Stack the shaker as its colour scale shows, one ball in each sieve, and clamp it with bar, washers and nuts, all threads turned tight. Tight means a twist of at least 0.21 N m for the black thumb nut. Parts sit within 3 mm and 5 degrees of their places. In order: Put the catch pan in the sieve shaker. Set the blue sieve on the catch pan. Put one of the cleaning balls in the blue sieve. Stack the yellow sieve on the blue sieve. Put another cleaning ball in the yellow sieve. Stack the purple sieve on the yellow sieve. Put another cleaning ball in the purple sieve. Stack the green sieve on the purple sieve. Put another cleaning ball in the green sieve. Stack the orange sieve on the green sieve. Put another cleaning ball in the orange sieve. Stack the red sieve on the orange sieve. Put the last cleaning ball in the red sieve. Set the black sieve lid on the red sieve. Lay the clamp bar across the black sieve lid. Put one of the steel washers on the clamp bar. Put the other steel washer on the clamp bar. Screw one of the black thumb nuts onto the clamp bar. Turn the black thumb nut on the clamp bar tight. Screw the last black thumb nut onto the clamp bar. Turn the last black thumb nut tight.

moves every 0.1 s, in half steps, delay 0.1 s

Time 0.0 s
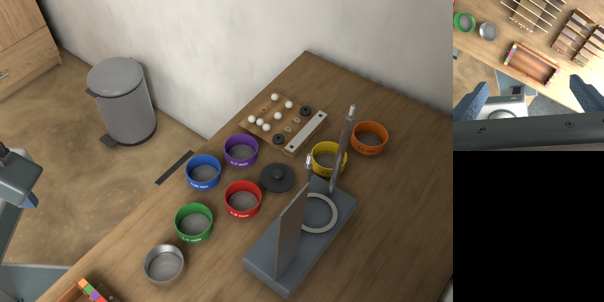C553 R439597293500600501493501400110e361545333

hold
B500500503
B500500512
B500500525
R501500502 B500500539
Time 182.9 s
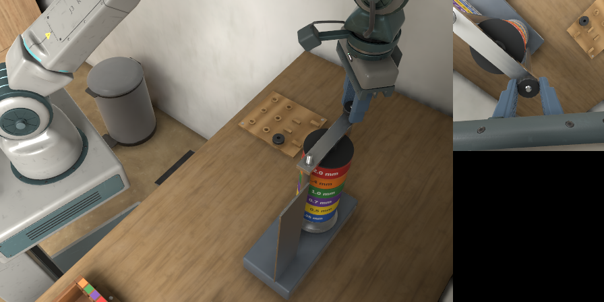C553 R541632369500600500506500600028e464581411

R501502502497542500500
hold
hold
R501502502500498500518
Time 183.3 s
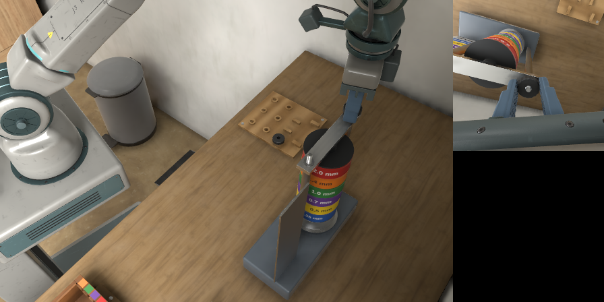C553 R541632369500600500534500594028e465582412

Re504506505
hold
hold
R499500498498492501500
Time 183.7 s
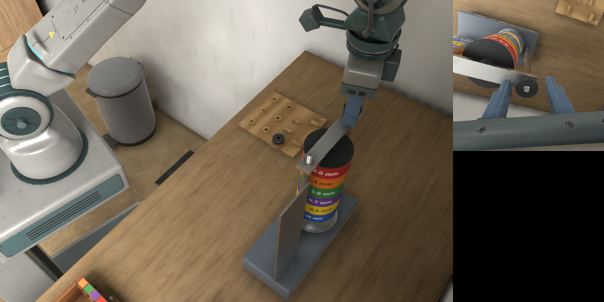C553 R541632370500600500533500594046e465583413

R499500498500458500500
R500498500500418500500
R499498498500398500500
R500498500500394500500
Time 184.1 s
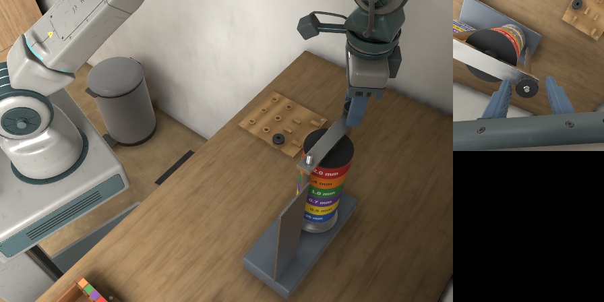C553 R541632370500600500494500600046e464580410

R500500500501394502500
R500500500501394502500e493488485
R500500500500394500500
R501500502502394499500
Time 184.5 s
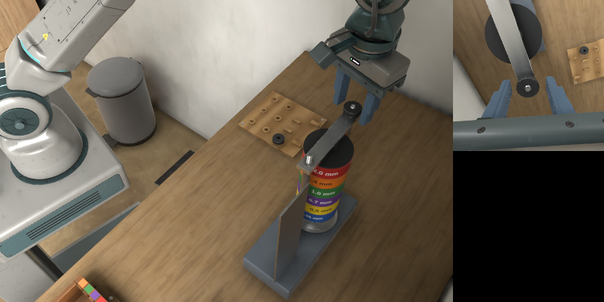C553 R541632369500600500426500568046e462577407

R500498500502394499500
R499498498500394500500
R500500500500394500500
R500500500501394502500
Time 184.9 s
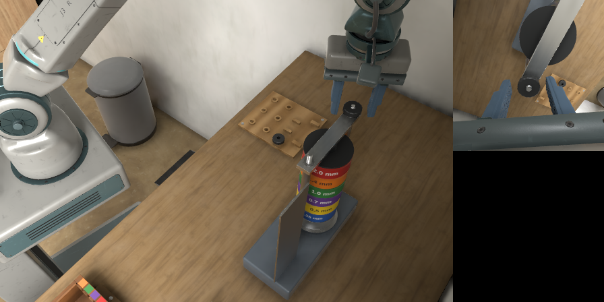C553 R541632370500600500400500497046e459573403

R500500500501394502500e496494485
R500500500500394500500
R500498503500392500500
R499498498500394500500
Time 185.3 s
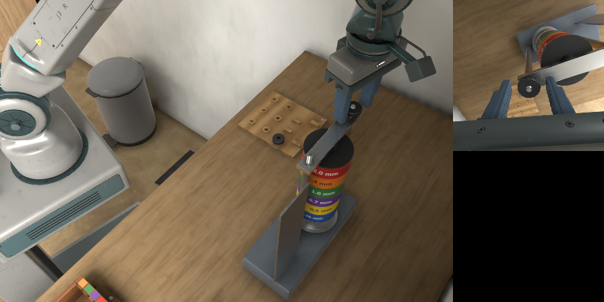C553 R541632370500600500431500428046e458571399

R500500497500394500500
R500500500500394500500
R500498500500394500500
R500500500500394500500
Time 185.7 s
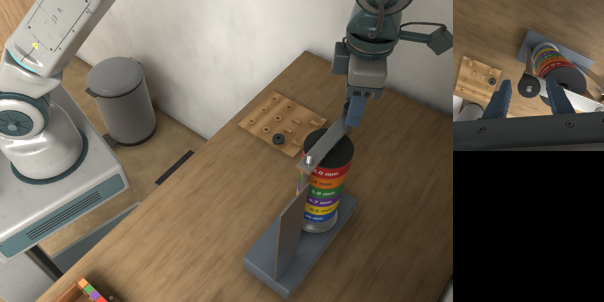C553 R541632370500600500501500400046e457569394

R500500500500394500500
R500500500500394500500
R500500500498394501500
R500500500498394501500
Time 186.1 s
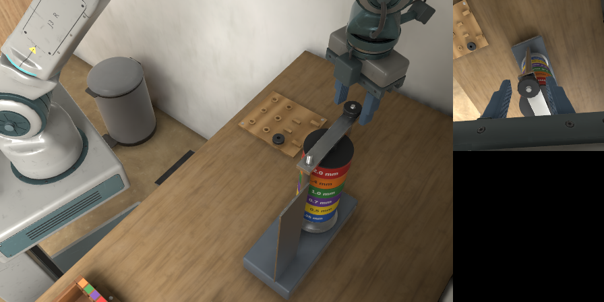C553 R541632370500600500570500429046e456568390

R500500500501394502500e497498487
R500498500501400502500
R500500500500436500500
hold
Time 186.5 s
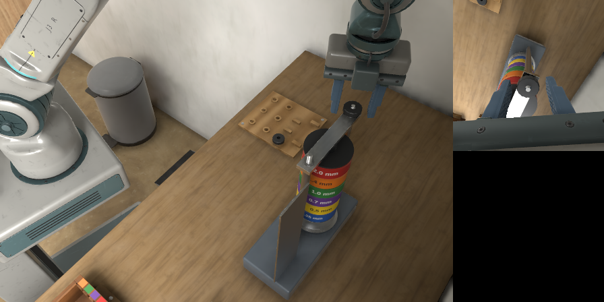C553 R541632370500600500600500494046e455568387

R498500501500496500500
R500500500500500500472
hold
hold
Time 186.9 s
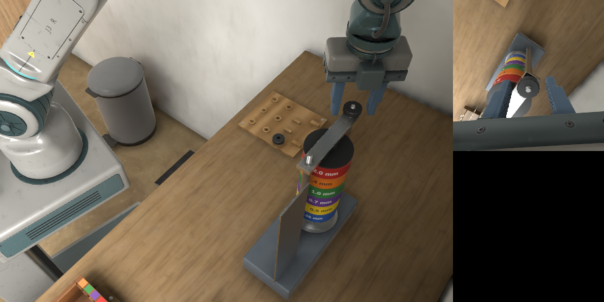C553 R541632370500600500600500498029e455568387

hold
R502498499500508500500
R502500499500544500500
R502500499499582498500
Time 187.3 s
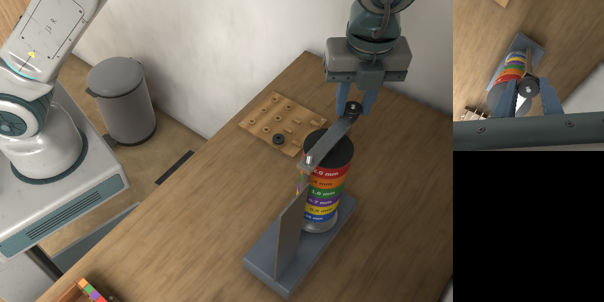C553 R541632370500600500600500493029e455568388

R500500500499602498500
R500500500499606498500
R500500500499606498500
R500500500499606498500
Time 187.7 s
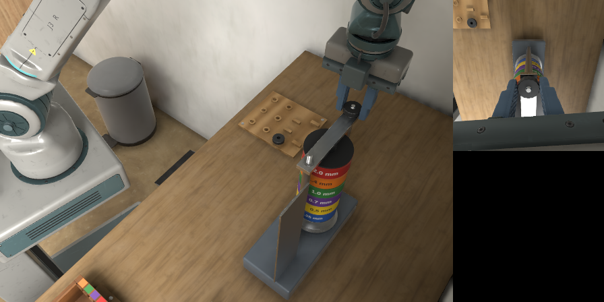C553 R541632370500600500570500428029e456569391

R500500500499608498500
R500500500499608498500
R498500501499606498500
R498500501497606500500e506510528
